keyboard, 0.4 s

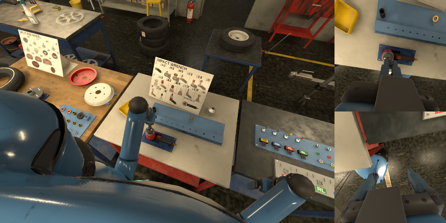R 446 748 53, 0 100 0, 94 0 -34, 94. L -93 675 376, 8 98 20, 93 0 -36, 12. Base. Camera 1724, 1 83 55, 100 -1 0

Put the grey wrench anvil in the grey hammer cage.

L> a5 f9 w1 k1 x11
